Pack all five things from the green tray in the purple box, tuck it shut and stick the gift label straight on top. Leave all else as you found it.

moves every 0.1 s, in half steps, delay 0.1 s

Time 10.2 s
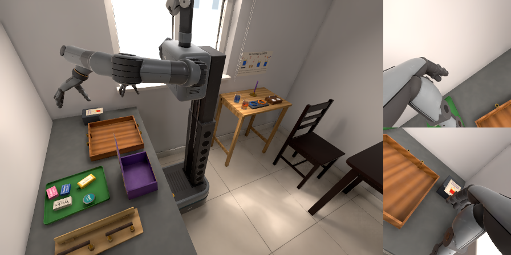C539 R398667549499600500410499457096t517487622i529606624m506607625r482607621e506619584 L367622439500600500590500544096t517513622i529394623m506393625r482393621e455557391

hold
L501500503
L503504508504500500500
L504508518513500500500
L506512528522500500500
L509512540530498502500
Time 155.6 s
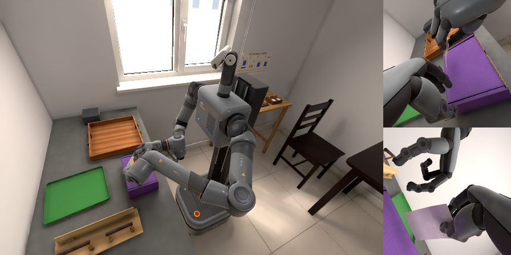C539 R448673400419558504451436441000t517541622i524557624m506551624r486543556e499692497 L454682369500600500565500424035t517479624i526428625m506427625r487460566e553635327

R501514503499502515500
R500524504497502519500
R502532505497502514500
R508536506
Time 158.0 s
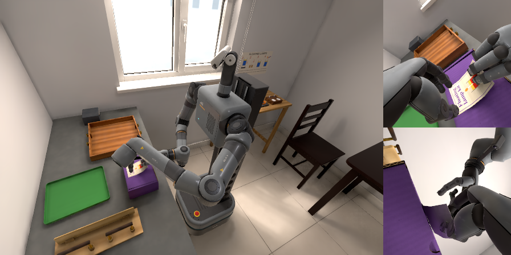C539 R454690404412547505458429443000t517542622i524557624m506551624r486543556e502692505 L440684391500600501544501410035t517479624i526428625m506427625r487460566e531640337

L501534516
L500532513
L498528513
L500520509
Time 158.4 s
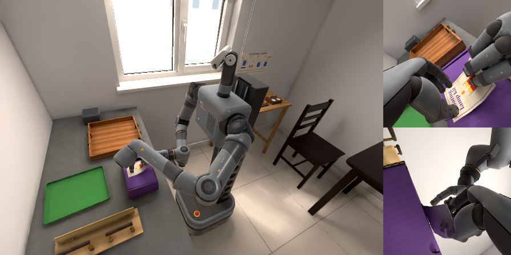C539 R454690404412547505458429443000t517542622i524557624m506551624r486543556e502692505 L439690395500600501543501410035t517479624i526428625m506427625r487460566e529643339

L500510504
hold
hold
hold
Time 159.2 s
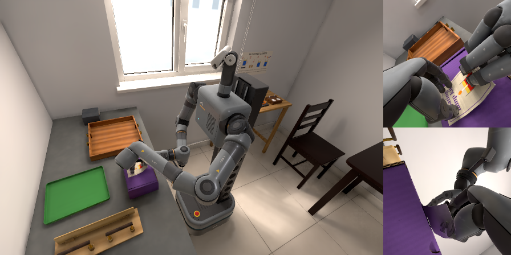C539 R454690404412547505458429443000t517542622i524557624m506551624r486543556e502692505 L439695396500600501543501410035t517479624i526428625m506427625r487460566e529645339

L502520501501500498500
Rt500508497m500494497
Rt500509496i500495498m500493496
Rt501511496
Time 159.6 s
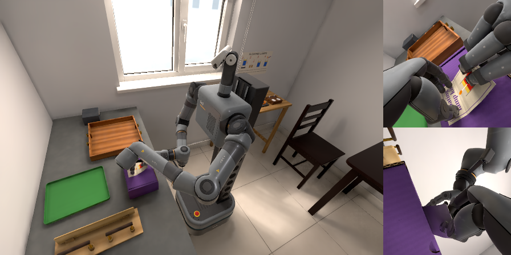C539 R454690404412547505459429443000t517542622i524558624m506551624r486543556e502692505 L439695396500600500543500410036t517480624i526428625m506428625r487460566e529645340

Rt500509497
Rt501511496
Lt499498500
Rt500505498i500497499m500496498 L503522499
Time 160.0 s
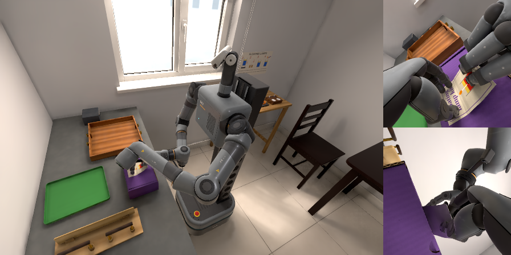C539 R454690404412547505459429443000t517542622i524557624m506551624r486543556e502692505 L439695396500600500543500410036t517480624i526428625m506428624r487460566e529645340

Rt500499500i500499500m500499500
Ri500501500m500501500
R498500499t500498500i500502500m500502500
Rt500498500i500503500m500503500
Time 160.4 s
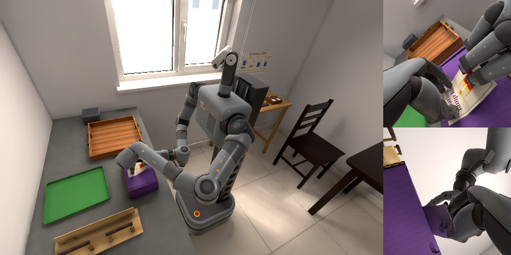C539 R454690404412547505459429443000t518540623i525558624m506552624r486543556e502692505 L439695396500600500543500410036t517480624i526428625m506428624r487460566e529645340

Rt499497500i500503500m500503500
Rt499494500i500504500m500508500r500498504
Rt499492501i500502501r500497506 Lt499497499
Rt498491501i500500501m500506501r500497507
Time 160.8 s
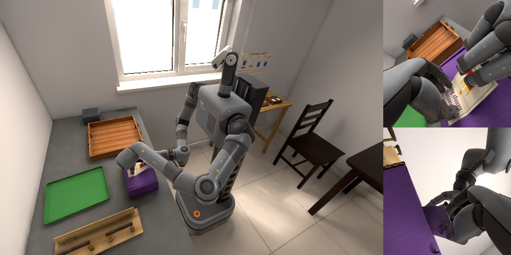C539 R454690404412547505459429443007t518537623i525562624m506558624r487542558e502692505 L439695396500600500543500410036t517480624i526428625m506428624r487460566e529645340

Rt498492501r500499506 Lt499497500
R497500501t497493501r500500504 Lm500499501
Lt500499500
Rt496496501r500500501 Li500501500m500501500r500500499
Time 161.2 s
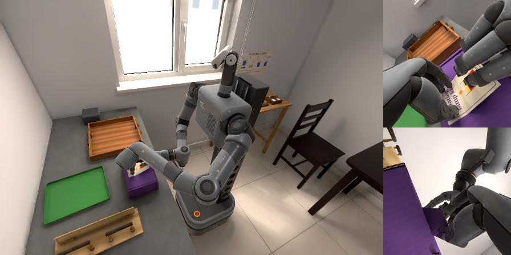C539 R454690403412547505459429443014t518531623i525562625m506562625r487540565e502692505 L439695396499600500543500410036t517479623i526428625m506427624r487460566e529645340

R496500500r500500501
R496498500t496491500i501506500m500506500
R497496501t497490500
R502494501t497490500m500505500
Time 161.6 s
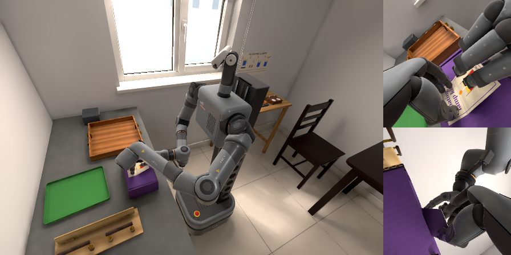C539 R454690403412547505459429443020t517528624i525564625m506565625r487540566e502692504 L439695396499600500543500410036t517480623i526428625m506428624r487460565e529645340

R507494504
R514492507e501500503
R521492508t495495499e503500504
R522492509t496497499
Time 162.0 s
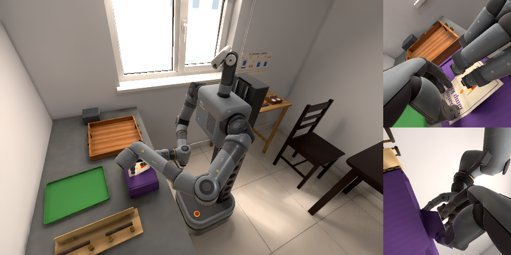C539 R456688404412547505459429443030t517521624i525568625m506568625r487540567e501692505 L439695397500600500543500410035t519480623i526428625m506428624r487460565e529645340

R522496509t501504500
R512500506t503506500
R503502504 L500522496
hold
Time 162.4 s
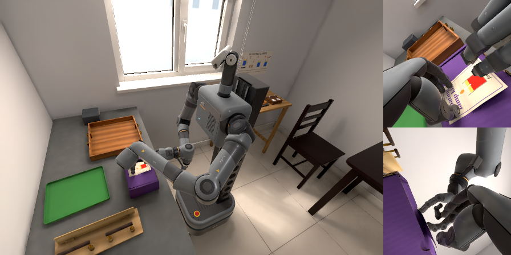C539 R460687406412547505459429443027t516524623i525568625m506568625r487540567e503693506 L439695397500600500543501410035t519480623i526428625m506428624r487460565e529645340

R496504498
hold
R493498505502502496500
R485488521504504493500
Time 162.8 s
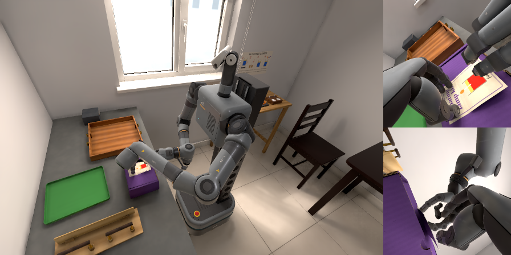C539 R460687406412547505458429443026t517525623i525568625m506568625r487540567e503693506 L439695397500600500543501410035t519479623i526428625m506428624r487460565e529645340

R476480539504506488500 L505522498
R469476552504510484500 L516522504
R467472557504512484500 L527522509
R466470559505510485500e503496526 L534522513
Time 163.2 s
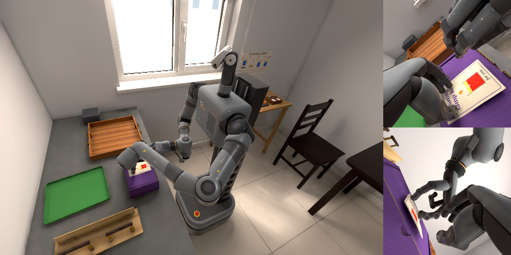C539 R455683416418556511448435444026t517525623i525568625m506568625r487540567e505693510 L441695397499600500543501410034t515479623i526428624m506429624r487460565e530645339

R467470560505510485500e500494522 L537522515
R468472558505510485500 L537522515
R474476547505510487500 L537522516
R480482535503508490500 L537520516
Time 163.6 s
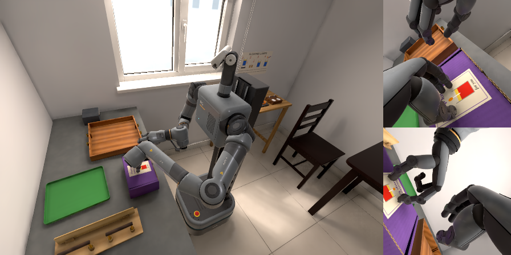C539 R449677429426564519438444446026t517525623i525568625m506568625r487540567e506692516 L447695400499600500543500410033t513478622i526429624m506428624r487460565e534646337

R487490520503504495500 L537520515
R494496508 L537520515
L535520515
L531518514
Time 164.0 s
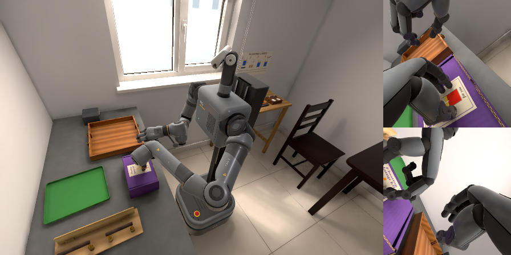C539 R447675433429566522434447447026t517525623i525568625m506568625r487540567e507691516 L453696403499600500543500410033t513478622i526429624m506429624r487460565e538647335

L525518508
hold
hold
hold
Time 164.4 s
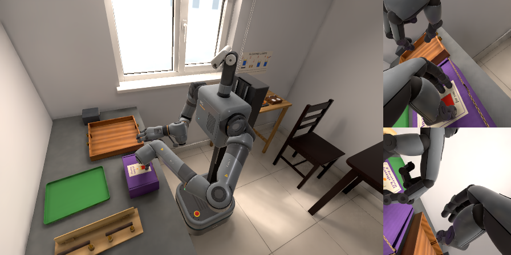C539 R447675433428566522434447447026t517525623i525568625m506568625r487540567e507692516 L456696405499600500543500410033t514478622i526429624m506429624r487460565e540647334

L506518501
hold
hold
hold
R496502498
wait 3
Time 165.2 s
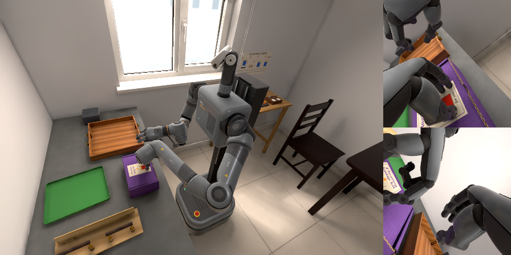C539 R447675432428566522434447447026t517525623i525568625m506568625r487540567e507691516 L457696405499600500543500410033t514478622i526429624m506429624r487460565e540647334

R501498503t500495500i501506500m500506500 L504500500
R503498504497500501500t500489500i501512500m500512500 L505484498i500499500
Rt500484500i502516500m500516500 L506466492t501506501i501494501m500494501
R502498501t500483500i502517500m500517500 L512456481t500515501i501484501m500484501r500500501
L520452461t500521500i502479500m500479500
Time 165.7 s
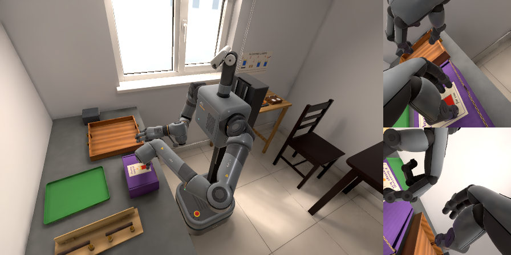C539 R447675433428566521434446447047t517516623i526579625m506579625r487540567e507692517 L457692404500600501543500410036t517480623i526427625m506427625r487460565e541645333

L527452442t500517500i502483499m500483499
L530452432i501491499e549460473
L532452433e550458476
L533452436m500499500e550460481
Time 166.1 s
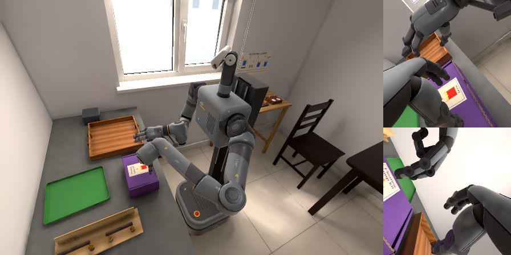C539 R447674433428566521435446447069t517504623i528590625m506590625r487540567e507691517 L463682393500600501543501410078t517500624i528406625m506406624r487460566e549638328

L531456439e546462485
L523464451
L515474465
L507488481
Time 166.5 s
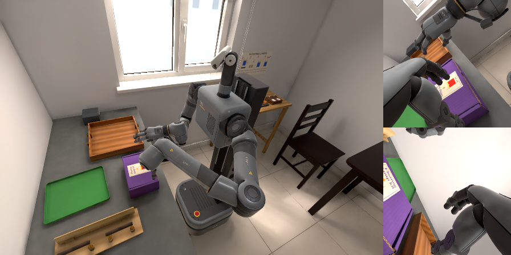C539 R447674433428566521435446447070t517504623i528590625m506590625r487540567e507692517 L469672380500600501543501410080t516501624i528405625m506405624r487460566e560630325

hold
L500500500
hold
hold
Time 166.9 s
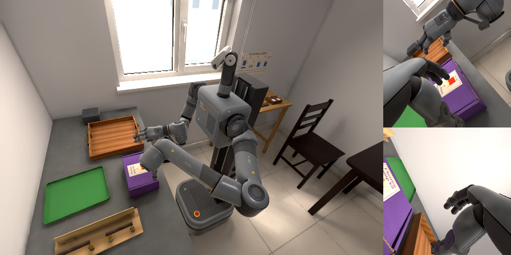C539 R447674433428566521435446447070t517504623i528590625m506590625r487540567e507692517 L470671378500600501543501410080t516501624i528405625m506405624r487460566e561629324

hold
R502500501
hold
hold
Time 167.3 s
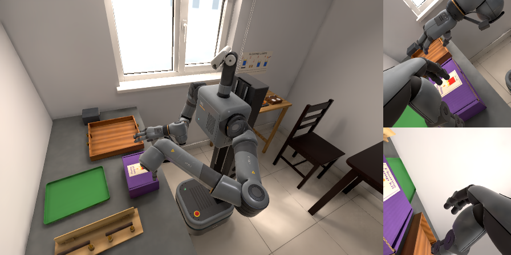C539 R447674433428566521434446447070t517504623i528590625m506590625r487540567e507692517 L470670378500600501543501410080t516501624i528405625m506405624r487460566e561629324

hold
hold
hold
hold
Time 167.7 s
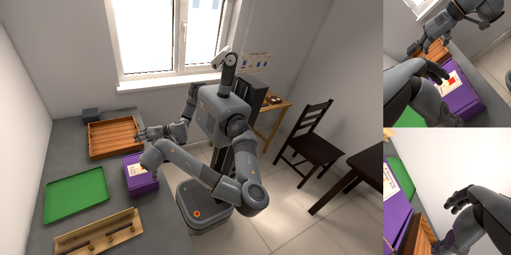C539 R447674433428566521434446447070t517504623i528590625m506590625r487540567e507692517 L470670378500600501543501410080t516501624i528405625m506405624r487460566e561629324

done
